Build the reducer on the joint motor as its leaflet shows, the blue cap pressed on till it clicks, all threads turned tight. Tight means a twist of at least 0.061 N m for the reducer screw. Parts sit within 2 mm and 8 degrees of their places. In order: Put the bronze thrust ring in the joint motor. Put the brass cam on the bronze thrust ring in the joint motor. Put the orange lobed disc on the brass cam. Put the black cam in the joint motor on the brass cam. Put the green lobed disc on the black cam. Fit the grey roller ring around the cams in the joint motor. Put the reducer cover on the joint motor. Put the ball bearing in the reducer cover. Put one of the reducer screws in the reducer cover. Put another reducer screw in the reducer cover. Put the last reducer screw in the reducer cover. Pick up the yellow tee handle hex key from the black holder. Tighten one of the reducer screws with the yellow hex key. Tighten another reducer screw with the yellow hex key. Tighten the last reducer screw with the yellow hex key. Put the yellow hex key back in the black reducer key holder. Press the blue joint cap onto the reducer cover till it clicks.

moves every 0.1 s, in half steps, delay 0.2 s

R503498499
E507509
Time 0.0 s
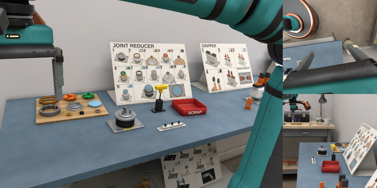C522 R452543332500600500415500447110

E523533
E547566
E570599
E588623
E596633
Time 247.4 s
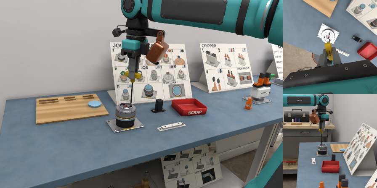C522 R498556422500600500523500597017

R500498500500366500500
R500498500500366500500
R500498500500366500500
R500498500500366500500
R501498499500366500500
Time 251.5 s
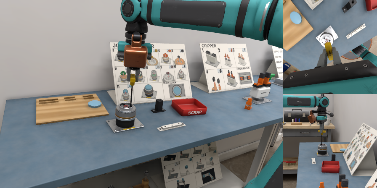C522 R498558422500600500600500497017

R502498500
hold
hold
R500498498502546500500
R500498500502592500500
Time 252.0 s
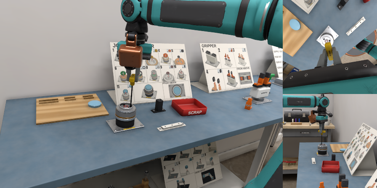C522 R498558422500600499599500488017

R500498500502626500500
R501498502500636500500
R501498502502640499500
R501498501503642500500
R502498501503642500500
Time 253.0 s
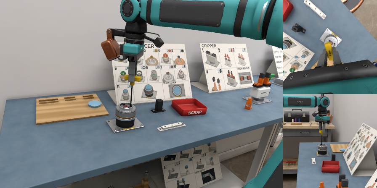C522 R497559423500600499460499408017

R503498500502640499500
R504498501501640499500
R504498500503640499500
R504498499503640499500
R504498499502642500500
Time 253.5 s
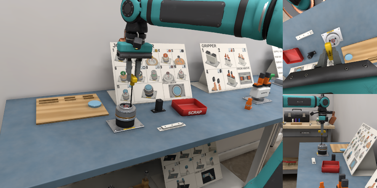C522 R498559423500600500401500487017

R504498500502642500500
R504498499502640499500
R504498498502640499500
R503498497502640499500
R502498497501642498500
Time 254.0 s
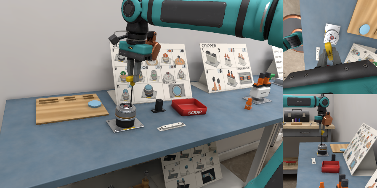C522 R498559423500600500438500579017

R502498496500640500500
R502498499500636500500
R502498498500612500500
R502498498500582500500
R502498499502548499500
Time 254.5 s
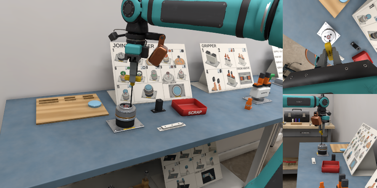C522 R498559422500600500538500593017

hold
R502498499
hold
hold
R502490499500486500500
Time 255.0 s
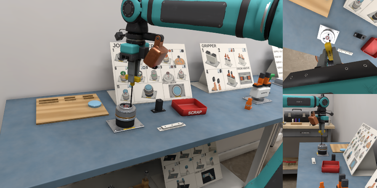C522 R498559422500600500551500586017

R503484501500468500500
R503482501500432500500
R502488499500398500500
R500496500500376500500
R500498500500366500500
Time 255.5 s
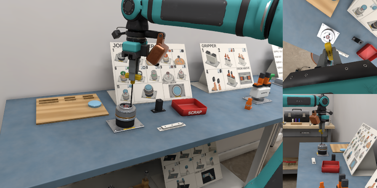C522 R498557422500600500520500598017

R500500500500364500500
R502498500500364500500
R500498500500364500500
R500498500500362500500
R500500500501362501500
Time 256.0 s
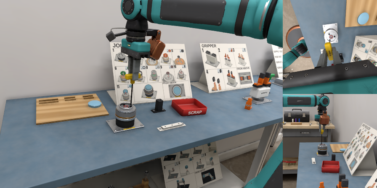C522 R498557423501600500429501570017

R500500500501362502500
R499498498500362500500
R500498498500362500500
R500498498500362500500
R500498498500364500500
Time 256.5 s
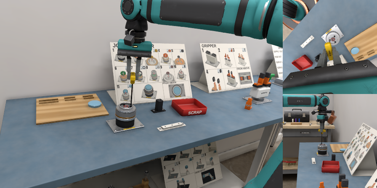C522 R498557423501600500403501477017

R500498496500364500500
R501500496500362500500
R502500496499362501500
R502498496498362501500
R501498497498362501500
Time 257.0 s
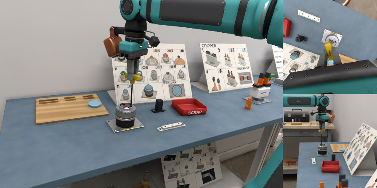C522 R497557422500600501468501405017

R502498498500362500500
R502498498500362500500
R503498497500362500500
R504498497500364500500
R503500497500364500500
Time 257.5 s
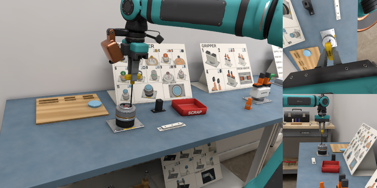C522 R498557422500600500564500423017

R503500497500362500500
R504498498499370498500
R504498499499406498500
hold
hold
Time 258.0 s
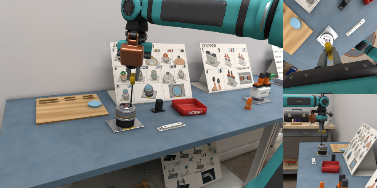C522 R498558422500600500600500506017

R500498498502496500500
hold
hold
hold
R500496498
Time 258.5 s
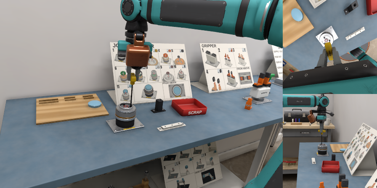C522 R498558422500600500599500514017

R500498498
R500500498500498500500
R502504498
R502504498500506500500
R502502498500544500500
R500500500500588500500
R500498500500620500500
R500498500500632500500
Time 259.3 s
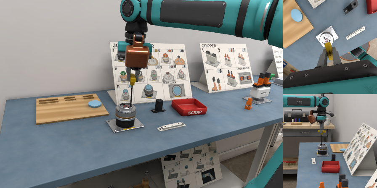C522 R498558422500600500600500501017

R500498500502636501500
R500498500503636501500
R500498500503636500500
R502498501500636500500
R502498501502636501500
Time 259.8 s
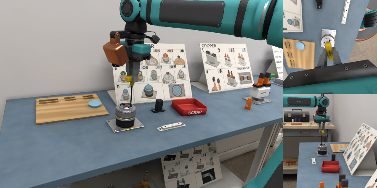C522 R497558422500600500549500413017

R502498501502638501500
R502498500502638500500
R502498500502636500500
R502498501502636499500
R503498501502636499500
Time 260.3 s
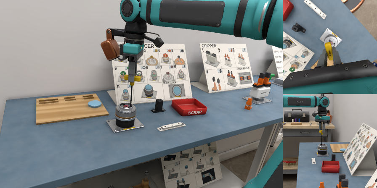C522 R497558422500600500461500408017

R503498500502636499500
R503498500501636498500
R503498499503636499500
R504498499502636501500
R504498498502636500500
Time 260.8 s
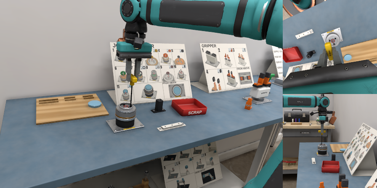C522 R497559423500600500402500483017

R504498498500636500500
R503498497500638500500
R502498496500638500500
R503496497500636500500
R502496497500636500500
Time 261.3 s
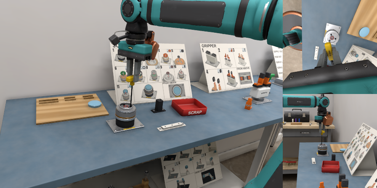C522 R498559423500600500441500580017

R502496496500636500500
R501496496502632500500
R502496498502610500500
R502496498500582502500
R502496499500548500500
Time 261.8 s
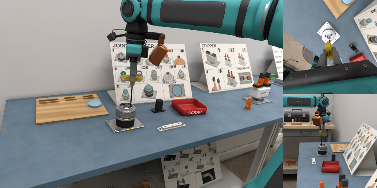C522 R498559422501600501532499595017

hold
hold
hold
hold
R502488499501486502500
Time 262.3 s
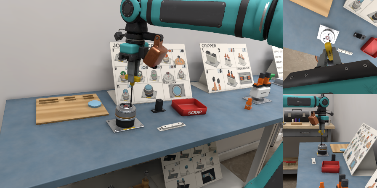C522 R498559422501600500551499586017

R502482499500468500500
R502480499500434500500
R502490499500404500500
R501496502500382500500
R500500502500374500500
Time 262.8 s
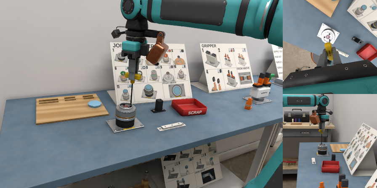C522 R498556422501600500521500598017

R500498500500372500500
R500500500500370500500
R500498500500370500500
R500498500500370500500
R500498500500370500500
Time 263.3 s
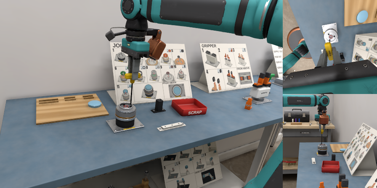C522 R498556423501600500427500568017

R500498497500370500500
R499500498500370500500
R499500498500370500500
R500500498500370502500
R500498498500370502500
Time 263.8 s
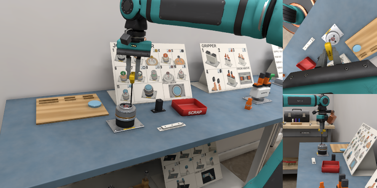C522 R497557423501600500401501488017

R501498498499370502500
R501498498500370500500
R501498496500370500500
R502498496500370500500
R502498495500370500500
